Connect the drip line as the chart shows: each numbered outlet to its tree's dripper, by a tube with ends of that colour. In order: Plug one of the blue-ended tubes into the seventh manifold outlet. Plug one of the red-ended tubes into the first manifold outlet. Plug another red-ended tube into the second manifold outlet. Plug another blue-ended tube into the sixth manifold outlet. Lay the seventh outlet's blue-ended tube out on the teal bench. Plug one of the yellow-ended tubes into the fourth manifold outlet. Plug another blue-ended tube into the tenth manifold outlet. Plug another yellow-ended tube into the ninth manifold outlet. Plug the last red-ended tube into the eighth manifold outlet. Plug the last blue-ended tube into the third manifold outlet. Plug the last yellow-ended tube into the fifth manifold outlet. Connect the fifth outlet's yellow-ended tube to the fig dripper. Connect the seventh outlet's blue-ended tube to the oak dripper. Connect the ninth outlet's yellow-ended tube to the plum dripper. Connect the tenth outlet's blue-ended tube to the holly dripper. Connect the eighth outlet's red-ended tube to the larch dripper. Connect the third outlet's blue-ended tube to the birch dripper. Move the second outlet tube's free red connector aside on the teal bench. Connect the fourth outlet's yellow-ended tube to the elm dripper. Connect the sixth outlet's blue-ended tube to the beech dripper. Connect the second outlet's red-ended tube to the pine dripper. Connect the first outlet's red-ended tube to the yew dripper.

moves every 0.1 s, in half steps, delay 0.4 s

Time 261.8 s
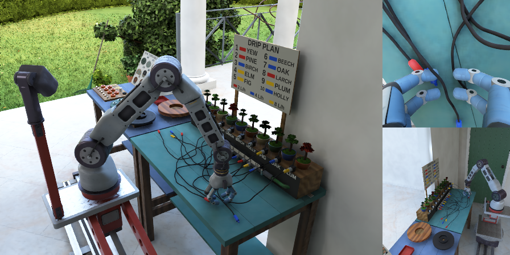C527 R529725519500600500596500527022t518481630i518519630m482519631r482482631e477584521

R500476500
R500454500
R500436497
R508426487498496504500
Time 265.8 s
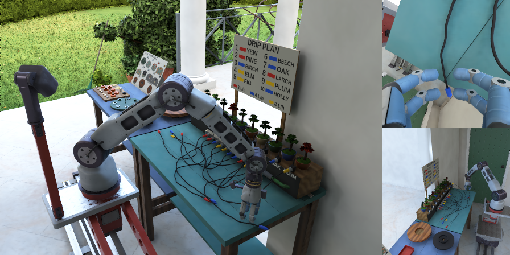C527 R556719488498600496540505592022t518481630i518519630m482519631r482482631e486596507

R504500499500494500500
hold
hold
hold
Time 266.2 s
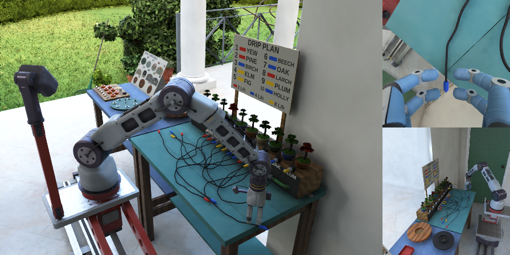C527 R559719485500600500523500597022t518481630i518519630m482519631r482482631e487598504

R490508503500504500500
R478516507500508500500
R466530510500514500500
R462538513500516500500
R474538509
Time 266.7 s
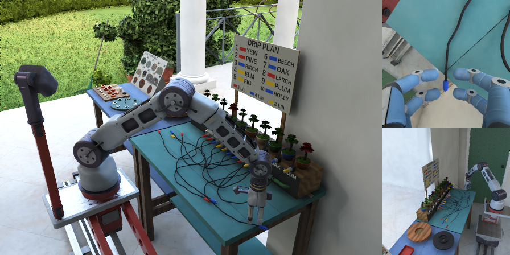C527 R559719485500600500522500598022t518481630i518519630m482519631r482482631e487599504

R490532503
hold
R500506500
hold
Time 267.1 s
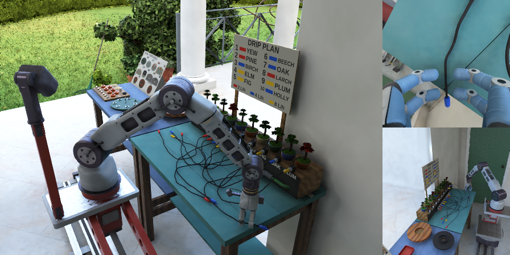C527 R552726488500600500531500595022t518481630i518519630m482519631r482482631e486598504

hold
Rt500504500i500497500m500497500r500503500
Rt500506500i500496500m500495500r500505500
Ri500496500
Ri500496500m500495500r500505500
Rt500502501i500496501m500496501r500505501
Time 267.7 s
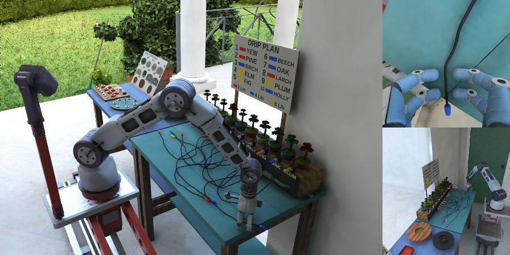C527 R552729488500600500531500595021t518481630i518518630m482518630r482482630e487599504

Rt500502501i500496501m500496501
Rt500503500i500496500m500495500r500505500
Rt500504500i500495500m500495500r500505500
Rt500504500i500495500m500495500r500505500
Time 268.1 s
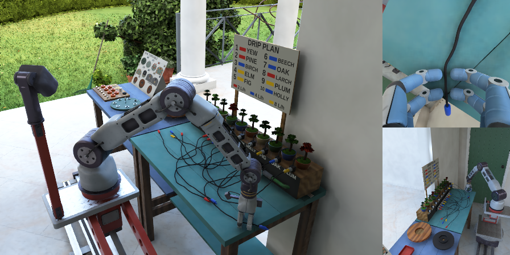C527 R552729488500600500531500595011t518487630i518514630m482513630r482487630e487599504

Rt500504500i500495500m500495500r500505500
Rt500504500i500495500m500494500r500506500
Rt500505500i500495500m500499499r500501499
Rt500503499i500499499
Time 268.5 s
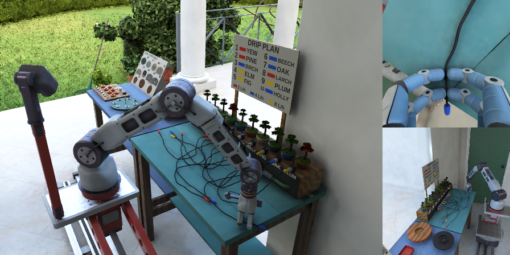C527 R552728488500600500531500595002t518491630i518509630m482508631r482492631e487599504

Rt500505496i500493495m500492495r500508495
R498506501500502500500t500508494i500487492m500486492r500514492
Rt500511492i500482488m500482488r500518488
Ri500483489m500483489
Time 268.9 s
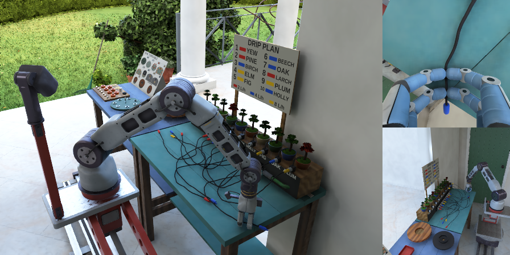C527 R552728488500600500531500595000t518493632i518507632m482508632r482492632e487599504

R500504500r500517489
R500498500
R500486500
R489474506500504500500
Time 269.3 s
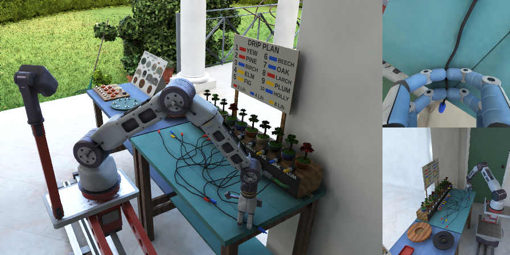C527 R552728488500600500532500595000t518493631i518507631m482507631r482493631e487599504

R473472517500510500500
R457480526500516500500
R448490534500522500500
R443500534500524500500
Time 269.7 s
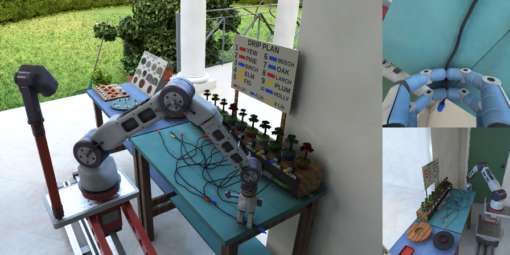C527 R552727488500600500532500595000t518493631i518507631m482507631r482493631e487598504

R446506535500524500500
R457512526503518500500
R478522514502510499500
R492522503500504500500
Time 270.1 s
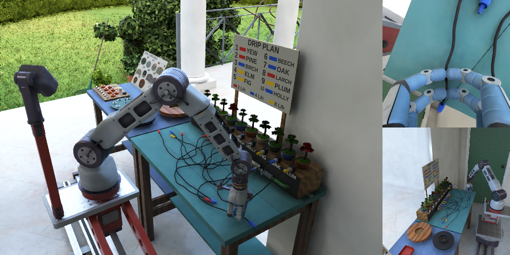C527 R542723494500600500544500590000t518493631i518507631m482507631r482493631e482591507

hold
R500502500
hold
hold
